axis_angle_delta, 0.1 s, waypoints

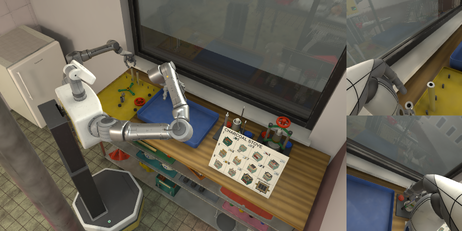R 533 -177 1255, 0 0 -100, 100 0 0, 104, tips 9 -10 133, 25 112 135, 6 113 135, -11 113 131. L 633 571 945, -5 -34 -94, -99 15 0, 19, tips 15 -26 134, 17 -76 135, 7 -47 80, -11 -43 71. Base. Camera -159 -1195 2407, 38 56 -74, 82 -57 -1

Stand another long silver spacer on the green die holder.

right position: 0.0 -0.1 -0.1; rotation: 0.72 -0.69 0.06 0.1; thumb: 0.0 0.0 0.0; middle: 0.0 0.0 0.0; ring: 0.0 0.0 0.0
left position: 0.0 0.0 -2.1; rotation: 0.07 -0.04 -1.00 0.7; gripper: 1.9; thumb: 0.0 0.0 0.0; index: -0.1 0.0 0.0; middle: 0.0 0.0 0.0; ring: 0.0 0.0 0.0
base: 0.0 0.0 0.0
